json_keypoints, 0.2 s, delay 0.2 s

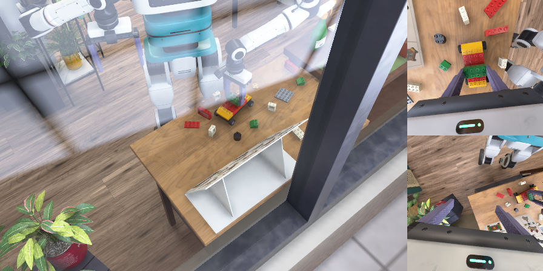R 377 -228 372, 0 0 -100, 0 100 0, 128. L 353 175 76, 0 0 -100, -78 -63 0, 63. Base. Camera 1348 -73 1215, -59 6 -81, 17 98 -5
{"right": {"points": [376.9, -227.7, 491.9, 376.8, -301.7, 371.8, 376.9, -153.7, 371.9]}, "left": {"points": [352.9, 174.9, 196.4, 320.9, 149.2, 76.3, 385.2, 201.1, 76.5]}, "base": [0.0, 0.0, 0.000]}

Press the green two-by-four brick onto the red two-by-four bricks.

{"right": {"points": [376.9, -227.6, 491.9, 376.9, -301.5, 371.9, 376.9, -153.5, 371.9]}, "left": {"points": [353.7, 174.4, 192.6, 325.5, 151.7, 72.5, 382.1, 197.4, 72.6]}}
